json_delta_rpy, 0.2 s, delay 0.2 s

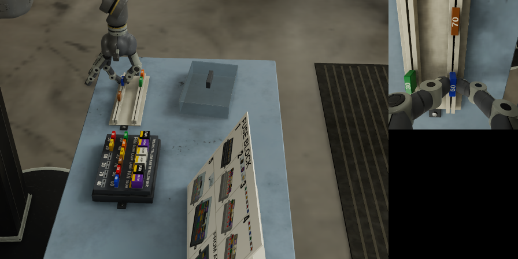R 395 32 895, 0 0 -100, -100 9 0, 2, tips 0 -15 175, 30 108 170, 0 11 177, -30 108 171. Camera 574 -1607 2027, 3 77 -64, 100 -4 0

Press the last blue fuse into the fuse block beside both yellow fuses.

{"arm": {"position": {"x": -0.5, "y": -0.2, "z": 23.0}, "grip": 0.00}}
